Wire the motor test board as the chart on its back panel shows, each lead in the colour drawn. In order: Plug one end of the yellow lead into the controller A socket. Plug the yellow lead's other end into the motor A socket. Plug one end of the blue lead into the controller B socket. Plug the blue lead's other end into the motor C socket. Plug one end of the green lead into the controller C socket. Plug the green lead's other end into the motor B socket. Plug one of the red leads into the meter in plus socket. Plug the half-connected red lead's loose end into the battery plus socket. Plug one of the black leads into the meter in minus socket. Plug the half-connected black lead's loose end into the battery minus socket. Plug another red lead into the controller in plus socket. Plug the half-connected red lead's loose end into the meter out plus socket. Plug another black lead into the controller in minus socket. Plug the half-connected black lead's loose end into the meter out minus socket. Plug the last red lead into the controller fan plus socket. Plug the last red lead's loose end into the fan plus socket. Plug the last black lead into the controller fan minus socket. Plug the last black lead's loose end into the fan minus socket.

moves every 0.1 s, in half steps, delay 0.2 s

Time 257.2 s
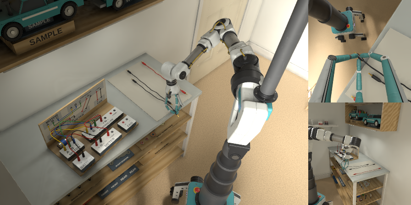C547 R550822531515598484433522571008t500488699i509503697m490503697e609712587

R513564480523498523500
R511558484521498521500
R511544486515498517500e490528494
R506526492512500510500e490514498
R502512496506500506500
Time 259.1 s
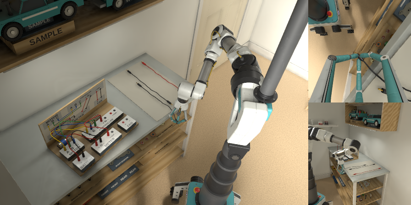C547 R552837527495600505431493572008t500488699i509503697m490503697e606720585

R498496498506500492500t500499500i501501500m499501500
R496498496513500486500t500498500i501501500m499501500
R492500496517502481500t500497500i501501499m499501499
R490500494521502477500t500496500i502502500m498501500
R490498494521502477500t500492500i506505500m494505500
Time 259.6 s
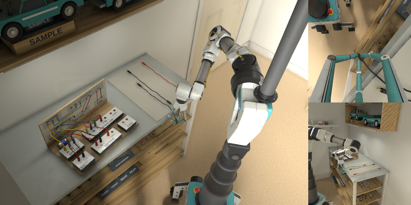C547 R552837528501599510430494572013t500486699i512504698m488504698e600723584

R494498494519500479500i507506501m494506501
R496498496513500484500i505505501m495506501
Ri503503501m497503501
Rt500499501
Ri501501501m499501501
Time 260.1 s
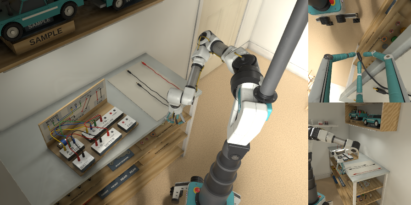C547 R551837528515596522430495571030t500478699i519510699m482510699e587727580

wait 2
Rt500506500i496498500m504498500
R500498500i495498500
Rt500506500i495498500m505497500
Rt500506500i496497500m504497500
Rt500506500i496497500m504498500
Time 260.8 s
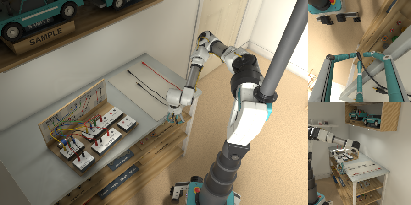C547 R551837528515596522430495571022t500483700i515509700m484509700e587727580

Rt500506500i496497500m505498500
Rt500506500i495498500m504498500
Rt500506500i495498500m504497500
Rt500502499i497499499m502498499
Rt500506497i492494496m509495496
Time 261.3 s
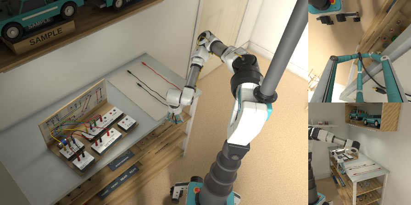C547 R551837528515596522430495571009t500491700i511507700m489506700e587727580

Rt500511495i486490493m515492494
Rt500513495i483489492m517492493
hold
Ri482490492
hold
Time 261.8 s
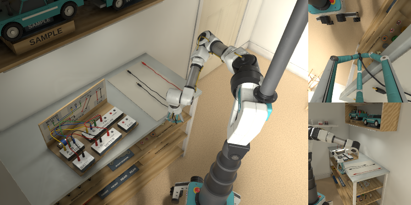C547 R551837528515596522430495571006t500493699i510505699m491505699e587727580

hold
R506480492
R510458488
R510426488500500498500
R504404494498500492500
R490390510494496490500
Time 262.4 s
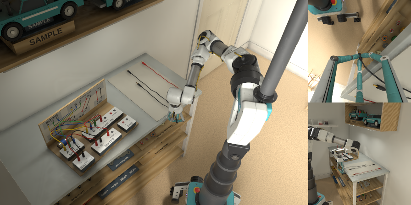C547 R552832527515596521430495571006t500493699i510505699m491505699e588725581

R473386525490490490500e525434521
R460384540488482496500e541428524
R454384550486478501500
R452386554486474507500i482491493m516494494
R452386556488474512500
